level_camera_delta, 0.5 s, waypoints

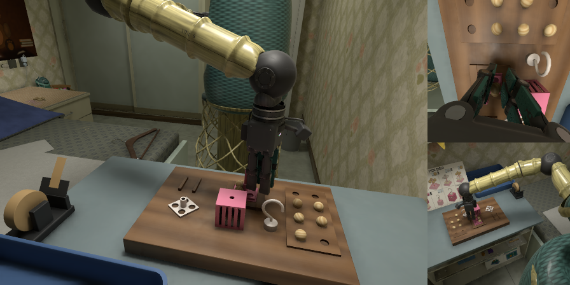R 112 317 499, 0 100 0, -47 1 -88, 21. Camera 417, 1 41 91, 100 -2 0

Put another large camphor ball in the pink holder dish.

R500526502499501500496
